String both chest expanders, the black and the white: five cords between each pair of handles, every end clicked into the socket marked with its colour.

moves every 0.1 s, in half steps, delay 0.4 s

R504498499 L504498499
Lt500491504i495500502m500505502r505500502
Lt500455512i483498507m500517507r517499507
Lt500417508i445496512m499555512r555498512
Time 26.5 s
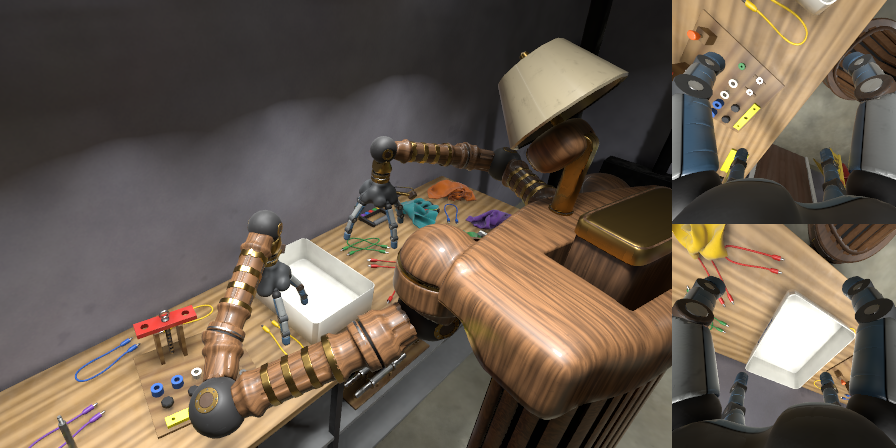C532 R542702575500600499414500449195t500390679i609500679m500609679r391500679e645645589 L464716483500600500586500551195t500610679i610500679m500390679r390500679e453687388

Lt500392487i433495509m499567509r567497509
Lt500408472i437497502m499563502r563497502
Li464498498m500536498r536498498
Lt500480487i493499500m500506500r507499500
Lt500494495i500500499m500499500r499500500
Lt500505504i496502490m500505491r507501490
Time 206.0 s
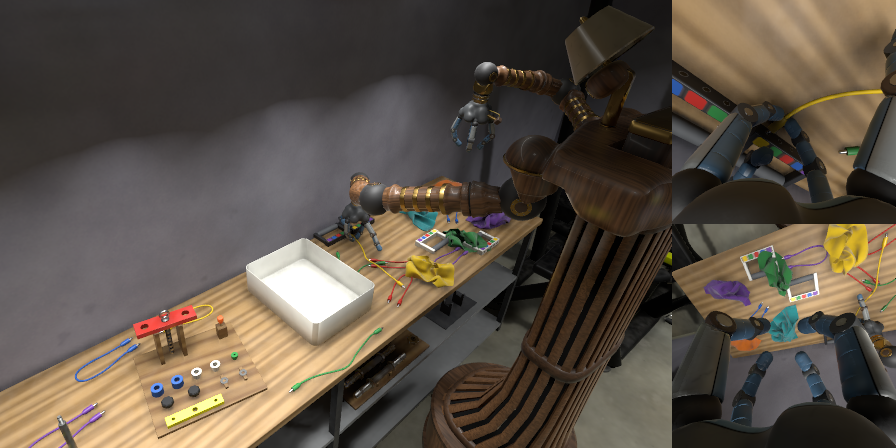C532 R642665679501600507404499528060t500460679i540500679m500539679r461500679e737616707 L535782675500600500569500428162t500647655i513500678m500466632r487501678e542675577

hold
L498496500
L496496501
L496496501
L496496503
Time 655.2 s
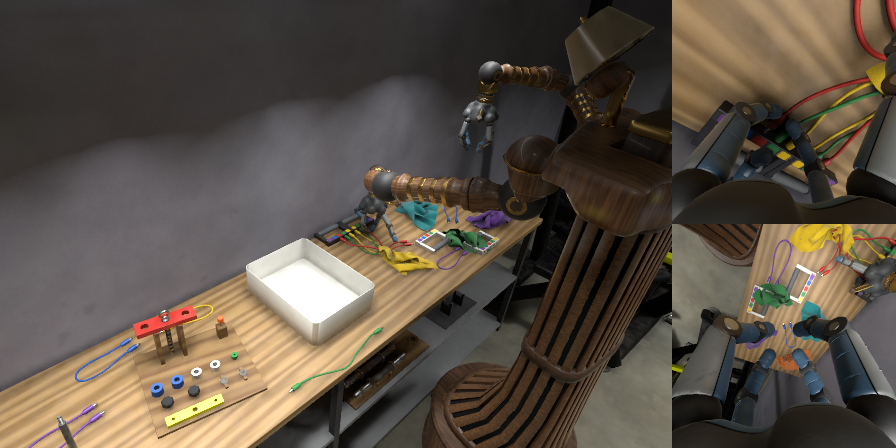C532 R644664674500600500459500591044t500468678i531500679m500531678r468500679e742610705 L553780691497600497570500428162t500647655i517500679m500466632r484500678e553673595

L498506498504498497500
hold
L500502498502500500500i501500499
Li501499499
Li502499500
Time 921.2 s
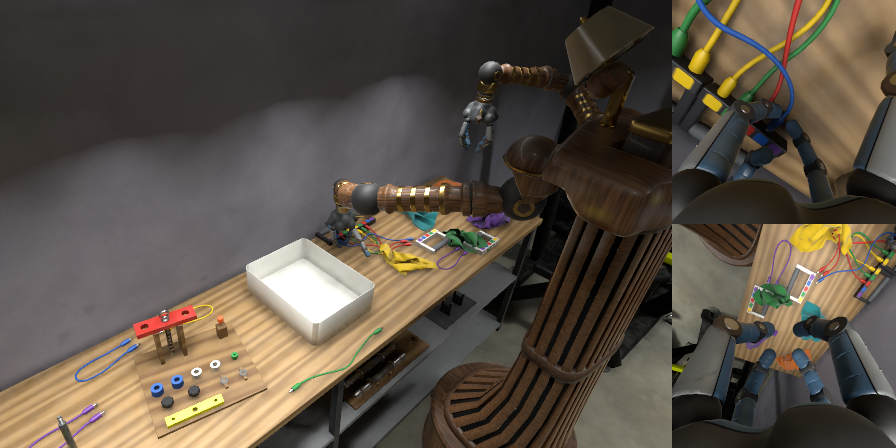C532 R644664673500600500459500591044t500468678i531500679m500531678r468500679e742610705 L521781663506600506570500429163t500648655i518501679m500466632r483499680e534668564

Li493498495r497500500
Li498498497
Li504498499r498500499
Li506498500r500499500
L503498495i506499501r501499500
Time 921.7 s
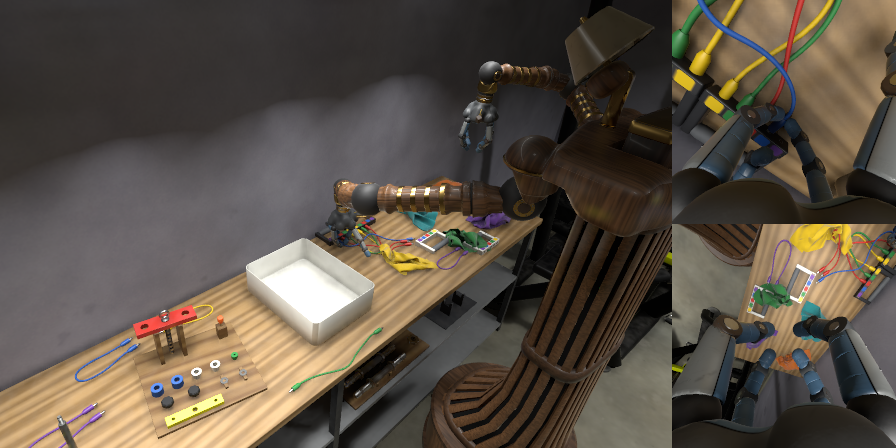C532 R644664673500600500459500591044t500468678i531500679m500531678r468500679e742610705 L522781663506600506570500429163t500648655i512500679m500466632r485499680e534668564

L507496493i505500502r502500501
L509496493i504501503r502500501e501498506
L507498495i500502502e503498504
L508498497i497502500r500501500e503502508
Li497501500r499501499
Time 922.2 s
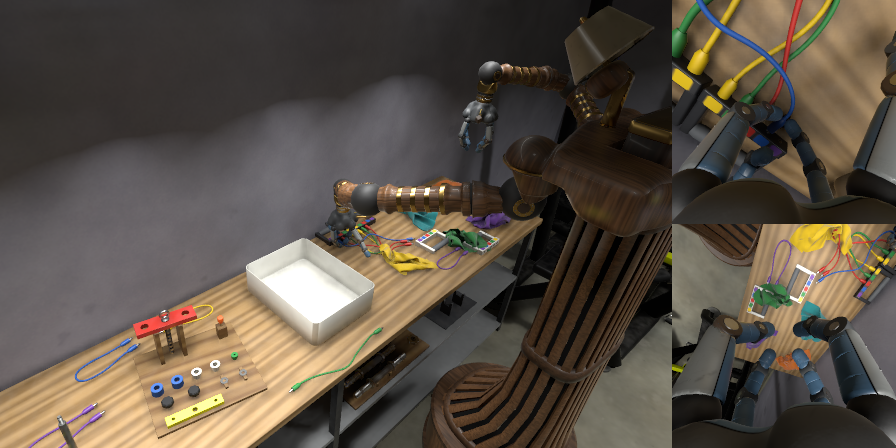C532 R644664673500600500459500591044t500468678i531500679m500531678r468500679e742610705 L522781662506600506570500429163t500648655i516499677m500466632r485499679e534668563

L502498498r497501499
hold
hold
hold
hold
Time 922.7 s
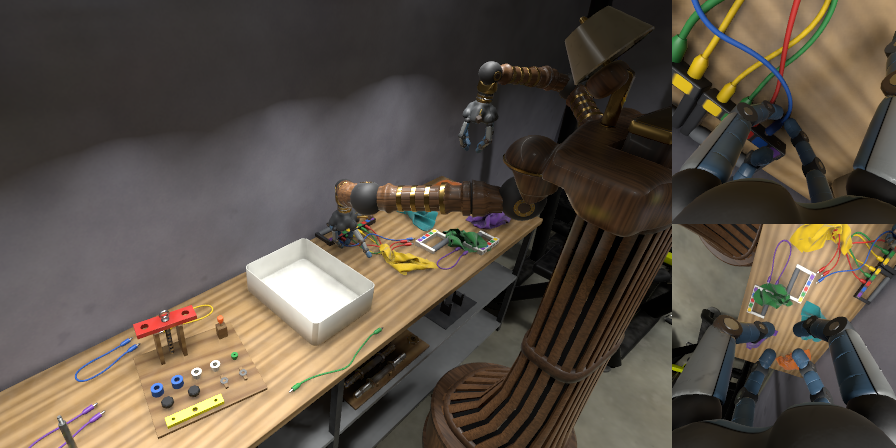C532 R644664673500600500459500591044t500468678i531500679m500531678r468500679e742610705 L523781662506600506570500429163t500648655i515500679m500466632r486500679e533667563

L502500500498500502500
L504500499497498505500
L504500499495498505500
L504500499495500505500
Lr499500500
L502498498498498502500r498500501
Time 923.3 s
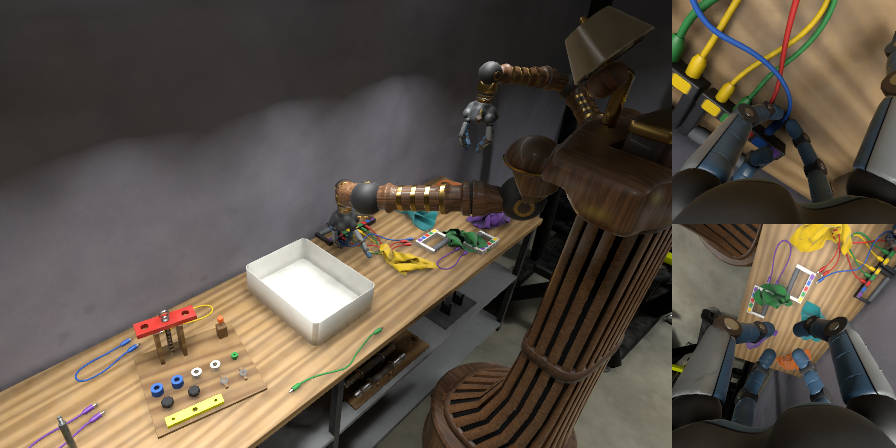C532 R644664673500600500459500591044t500468678i531500679m500531678r468500679e742610705 L523782662505600505570500429163t500648655i515500679m500466632r483500679e534667563

Lr499500501
L502498500500500500500
hold
Li491500497
Lr508500499
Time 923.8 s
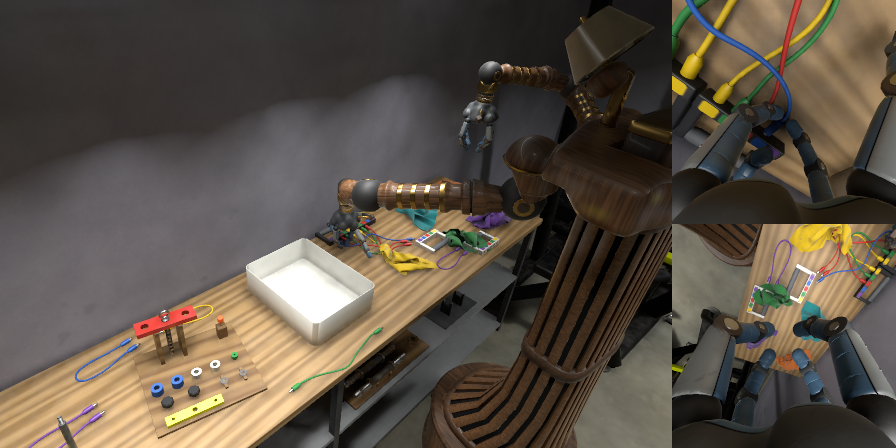C532 R644664673500600500459500591044t500468678i531500679m500531678r468500679e742610705 L523782661502600502571500430163t500648655i514500679m500466632r483500679e534666566

hold
hold
hold
hold
hold
Li493499495
